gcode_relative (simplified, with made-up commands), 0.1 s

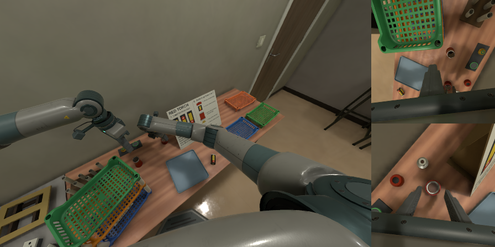R 643 15 78, 27 -21 -94, -62 -79 0, 62. L 474 158 270, -9 -14 -99, 71 69 -16, 0. Base. Camera 132 -18 776, 64 -17 -75, -25 -97 0

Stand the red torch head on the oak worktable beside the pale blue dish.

T1 G91 G1 X1.3 Y-0.8 Z-4.1
